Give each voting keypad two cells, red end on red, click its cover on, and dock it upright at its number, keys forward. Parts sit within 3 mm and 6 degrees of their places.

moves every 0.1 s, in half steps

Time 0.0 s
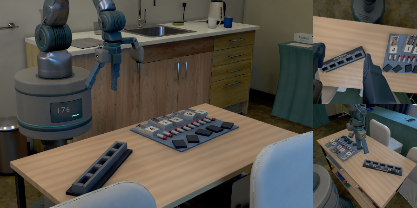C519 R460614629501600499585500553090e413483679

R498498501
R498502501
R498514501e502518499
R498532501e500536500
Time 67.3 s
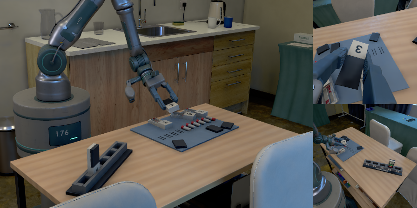C519 R512647673546562436411537473046e447519708

R456480418512574459500
R455490419510574460500
R455496419506576458500
R453496420505576456500
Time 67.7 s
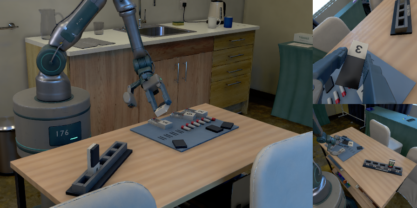C519 R503645656525557421425563522046e450520704

R454496422501576454500
R453496420497578452500
R453498423494578452500
R453496423491578452500
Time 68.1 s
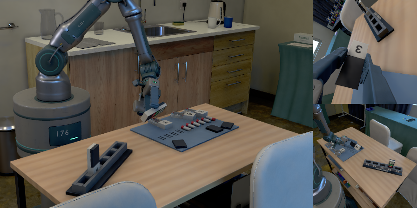C519 R494645640496552415472582551046e455525697

R451496424487578452500
R451496424484580452500
R453496428478580451500
R453496428476580451500
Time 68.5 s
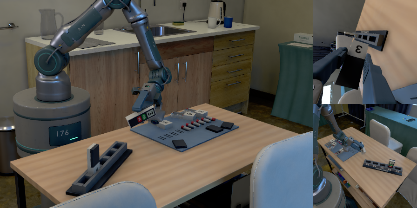C519 R484645624465548420531587539046e460530685

R452498429474582452500
R455496429471582454500
R456496431468582457500
R454498432466584458500
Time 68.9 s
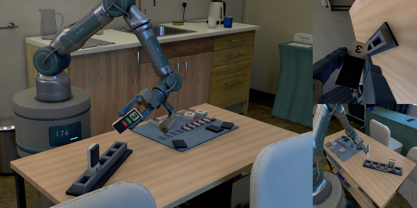C519 R475645609437550440568573490046e462536670

R454498432463584460500
R457498432462584463500
R460498433462584466500
R460500433460584467500
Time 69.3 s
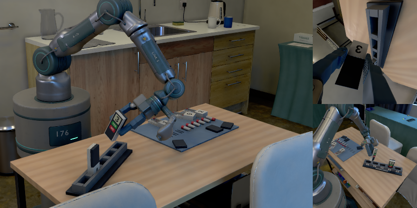C519 R467645595423557471558544432046e459541653

R460500433461584472500
R460500433461584474500
R461502432464584479500
R464506435465584484500
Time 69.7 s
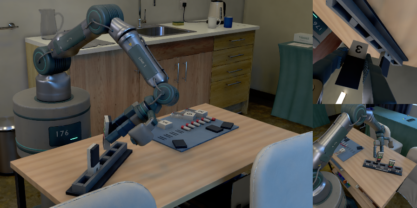C519 R459646580425566503510515402046e452548636

R469512441473574490500
R474516452478560494500
R482514469486540498500
R490506483492524499500
